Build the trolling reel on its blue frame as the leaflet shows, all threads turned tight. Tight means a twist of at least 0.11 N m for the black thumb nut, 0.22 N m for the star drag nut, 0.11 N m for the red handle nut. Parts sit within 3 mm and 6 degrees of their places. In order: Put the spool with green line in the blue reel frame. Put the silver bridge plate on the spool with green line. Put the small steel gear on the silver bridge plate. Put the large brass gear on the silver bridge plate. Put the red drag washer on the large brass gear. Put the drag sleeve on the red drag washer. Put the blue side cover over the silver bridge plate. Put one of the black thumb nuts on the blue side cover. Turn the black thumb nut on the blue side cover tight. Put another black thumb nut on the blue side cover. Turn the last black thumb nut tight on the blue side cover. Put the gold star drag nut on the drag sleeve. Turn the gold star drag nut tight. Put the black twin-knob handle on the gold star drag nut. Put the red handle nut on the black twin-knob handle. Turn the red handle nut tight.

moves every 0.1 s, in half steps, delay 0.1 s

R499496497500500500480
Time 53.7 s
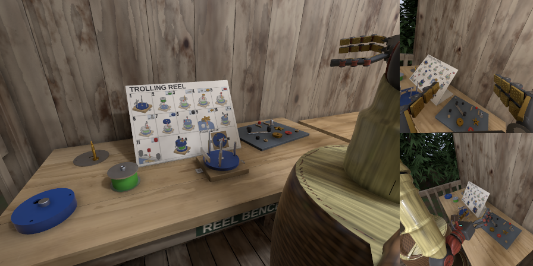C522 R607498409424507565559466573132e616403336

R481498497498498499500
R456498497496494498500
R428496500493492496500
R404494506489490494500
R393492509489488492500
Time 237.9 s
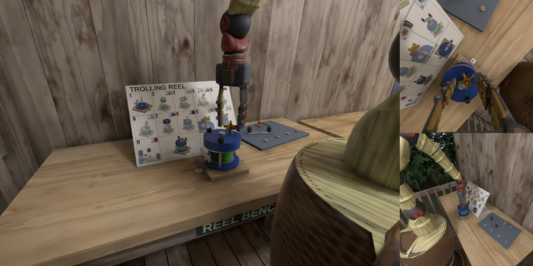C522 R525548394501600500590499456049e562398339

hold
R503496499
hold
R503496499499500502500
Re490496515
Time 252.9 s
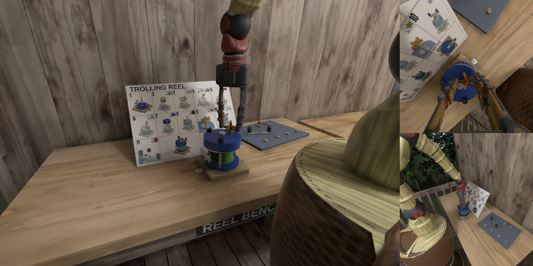C522 R525549394501600500591500459045e562398339

hold
R504498500499544502500
R504498500499588502500
R504498500500602500500
R504498500500604500500
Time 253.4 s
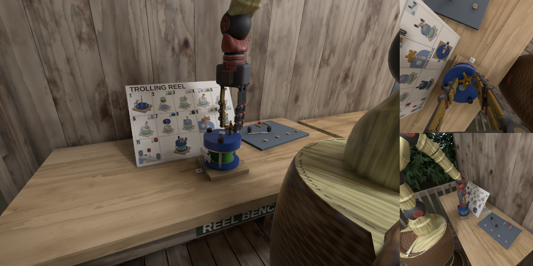C522 R525549394500600500566500425044e562398339

R504498500500604500500
R507498499499604502500
R507498499499604502500
R505498498498602499500
R505498498498602499500
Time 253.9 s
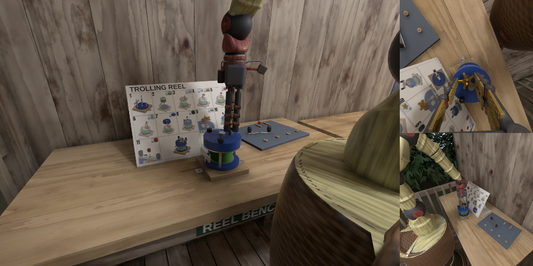C522 R526549394500600500474500403044e562398339

R505498498498604499500
R506498497498604499500
R506498497497604501500
R506498497497602501500
R506498497497602501500
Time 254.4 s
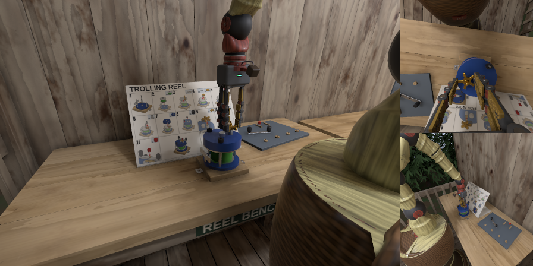C522 R526549394500600500405500468044e563398339

R505498496497604501500
R505498496499604502500
R505498496499604502500
R505498496499604502500
R504498497499602502500
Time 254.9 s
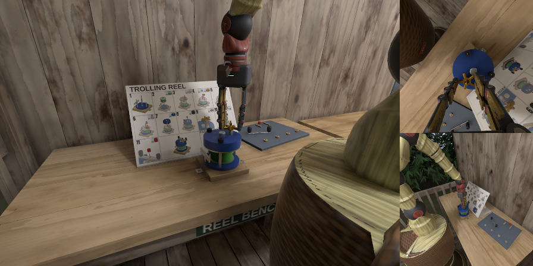C522 R526549393500600500421500561044e563398339

R504498497499602502500
R502498496499604502500
R502498496498604499500
R502498496498604499500
R502498496499596502500
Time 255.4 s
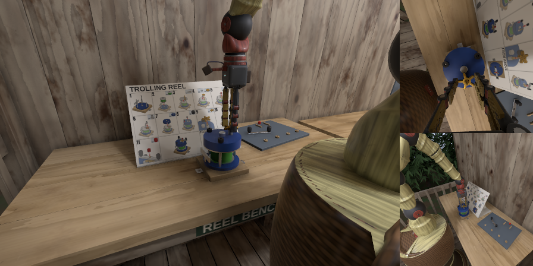C522 R526549393500600500506500600044e562398339

R504494497499560502500
R504492497
R504492497498506499500
hold
hold
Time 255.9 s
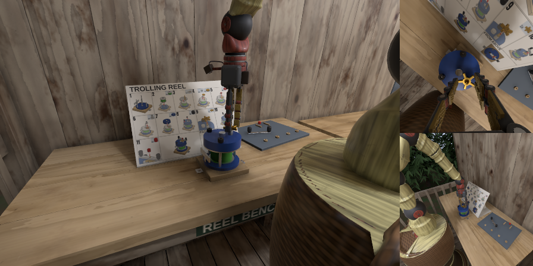C522 R525549393500600500541500591044e562398339

R504492497500502500514
hold
hold
hold
hold
Re487498516
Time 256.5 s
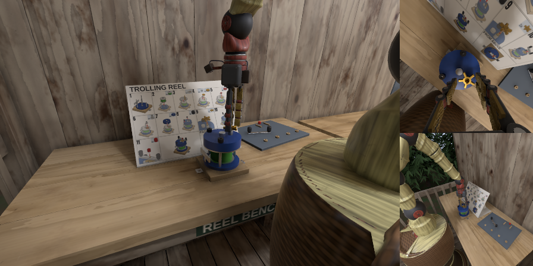C522 R526548393500600500541500591058e563398338

R501494503498500499476
R503472504
R507448508500496500500
R527444530501490503500
R548456559499486502500
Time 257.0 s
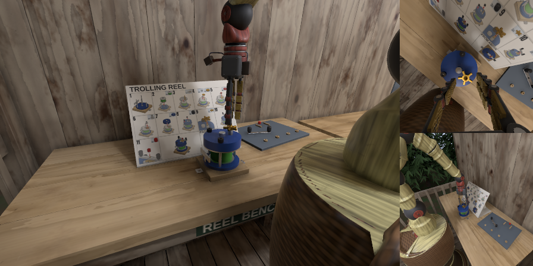C522 R528540396500600500538500592048e566395335

R559484581500484500500
R561510589501484498500
R562524587501484498500
R561530585501482498500
R561534582501482498500
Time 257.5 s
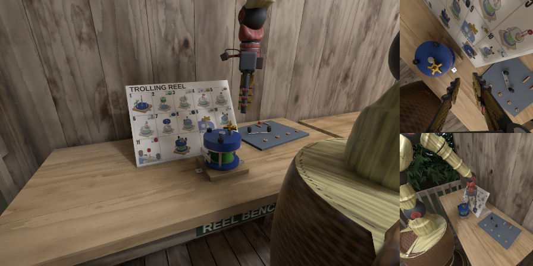C522 R544542419499600499524501597034e568399349

R560536579503484499500
R560540579503484499500
R558544578503484499500
R557546580503484499500
R556548577504484497500
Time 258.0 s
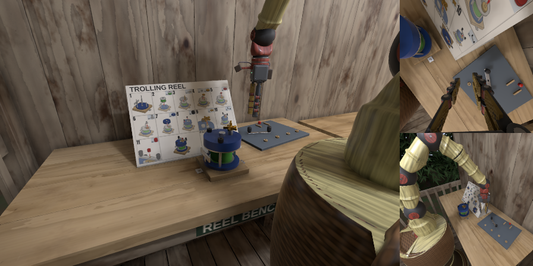C522 R560554441499600498509502600034e572409370

R552550573504484497500
R547550566503484499500
R537546549503488499500
R525540534503490499500
R513526518
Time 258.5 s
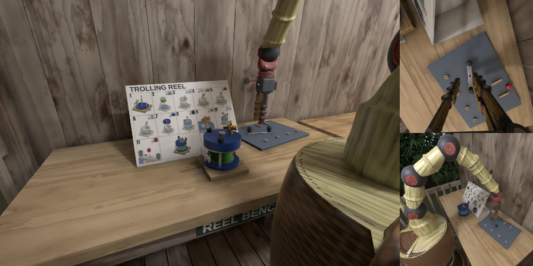C522 R572567457499600498496502600034e576421386

R503514506503496499500
R501506498
R499502497
hold
hold
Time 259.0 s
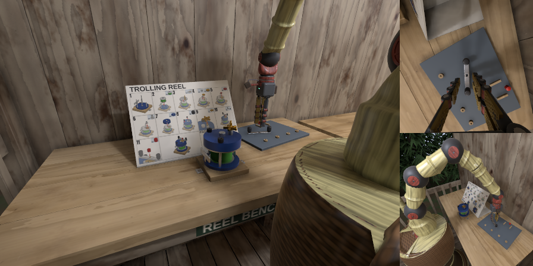C522 R572570458500600499494501600034e576423387

hold
hold
hold
R497496496
R496496495
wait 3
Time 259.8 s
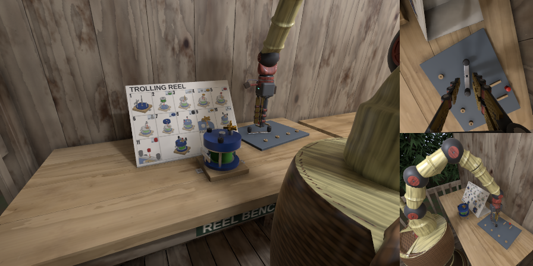C522 R572570458500600499494501600034e576423387

R499514497
R498532499501500498500
R498540499
R498534499502500501473
R499526497502500501500
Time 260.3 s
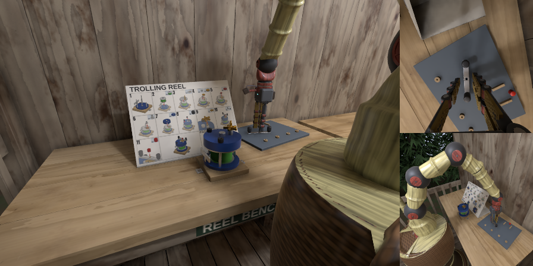C522 R571578458500600499494501600034e575428391

R502518496
R500508496
hold
R499496497
hold
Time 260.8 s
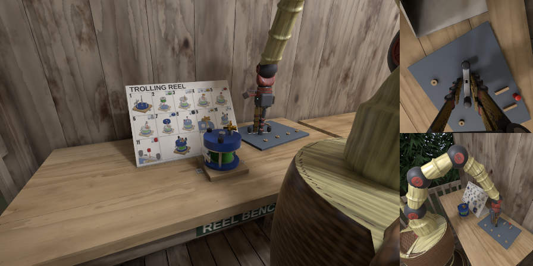C522 R572581458500600500494500600016e575429392

hold
hold
R499474497500498500500
R497448494
R488422480500496500500
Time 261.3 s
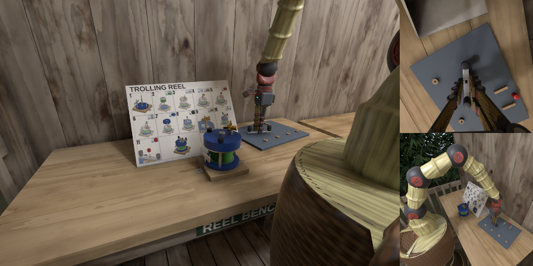C522 R571576458500600500493500600015e575426390

R476410465500492500500
R464410449500490500500
R457418436498490499500
R452430429498490499500
R449436425497490501500
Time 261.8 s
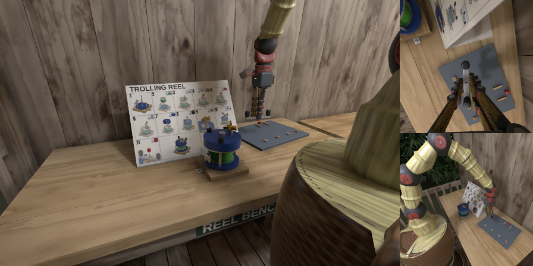C522 R562554444501600501485499599015e572410371

R445444421497492501500
R444450418497492501500
R441456414497490501500
R440460412497490501500
R440466412497490501500
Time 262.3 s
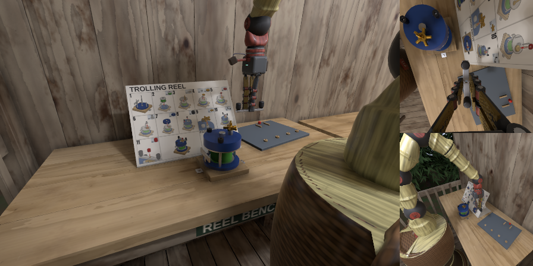C522 R546542422501600501476499597015e568399350

R440472412496492503500
R440480412496492503500
R442486413499490502500
R449494421499492502500
R458500435497494501500
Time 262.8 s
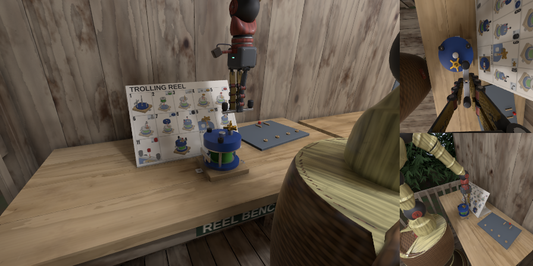C522 R530537400501600501468499595015e567395335

R472508455496496503500
R484510475496496503500
R495506488
hold
hold
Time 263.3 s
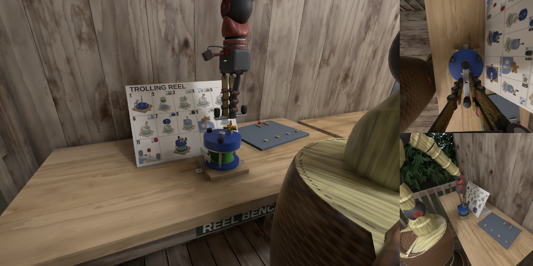C522 R525539393500600499466501594015e566395334

hold
hold
hold
R504498502
R505498503
hold
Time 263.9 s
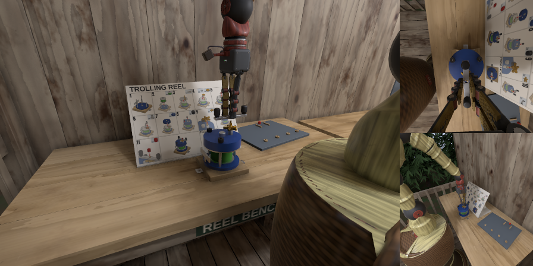C522 R525539393500600499466501594015e566395334

hold
hold
R503504499
R503510499
R503514499
R503514499502500501500
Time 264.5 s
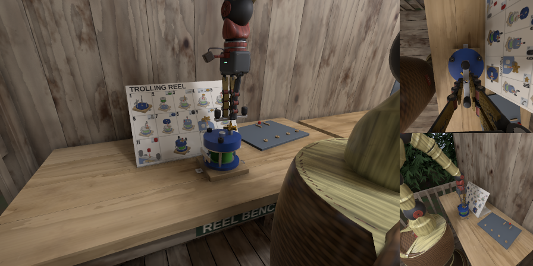C522 R525541394500600499466501594015e565396335

R503512499
R504512497
R503512499499500502500
R503510499
R503504499
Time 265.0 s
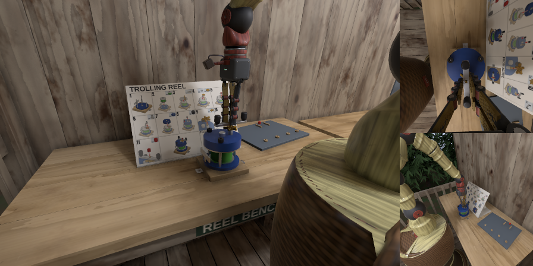C522 R525546393499600500466500594015e564397337

hold
hold
R503502499500500500511
hold
hold
hold
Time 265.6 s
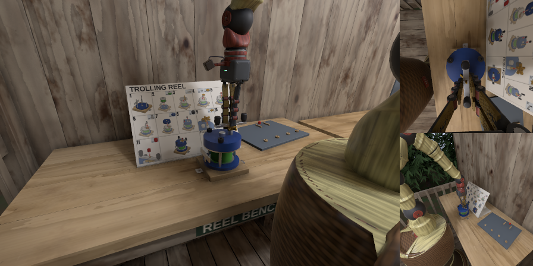C522 R525546393499600500466500594016e563397338

hold
hold
R504480497500498500503
R504454500500492500500
R521438511500480500500
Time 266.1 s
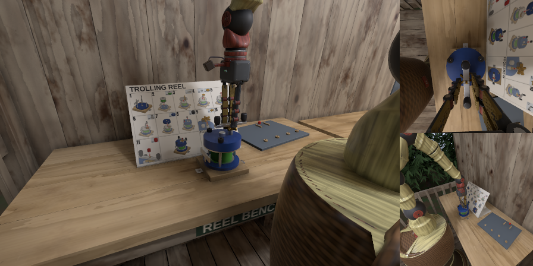C522 R525544393500600500464500593030e565396335

R551438532500464500500
R571454554500454500500
R581478570500450500500
R578500580501448498500
R573510584501448498500
